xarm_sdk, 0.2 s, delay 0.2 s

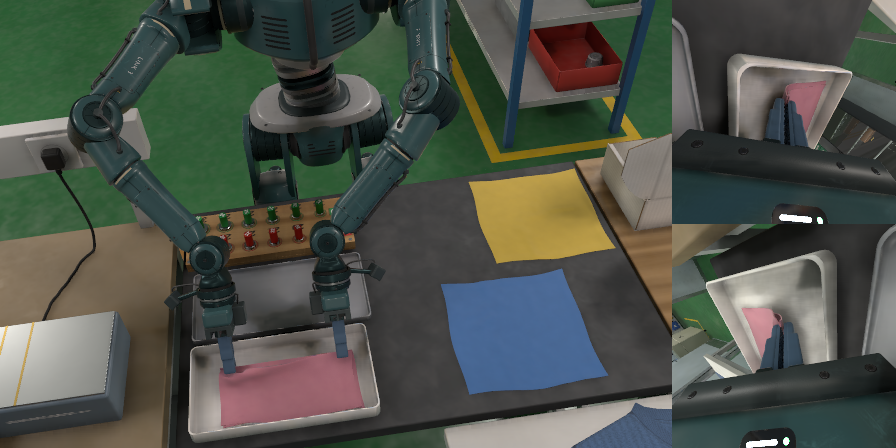R 593 -236 34, 57 0 -82, -82 1 -57, 3. L 597 -30 36, 57 -1 -82, 82 -2 57, 3. Base. Camera 1313 -58 1097, -70 4 -72, 13 99 -7
right.set_servo_cartesian([592.9, -236.4, 34.1, -145.3, 0.4, -90.6])
right.set_gripper_position(22)
left.set_servo_cartesian([597.2, -30.0, 35.9, 145.2, -0.1, 89.0])
left.set_gripper_position(23)
base.move(0.0, 0.0, 0.0)

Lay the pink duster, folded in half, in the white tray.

right.set_servo_cartesian([590.2, -236.4, 30.1, -146.0, 0.5, -90.6])
right.set_gripper_position(0)
left.set_servo_cartesian([593.7, -30.2, 32.0, 145.6, -0.3, 88.9])
left.set_gripper_position(0)
base.move(-0.1, 0.3, 0.0)
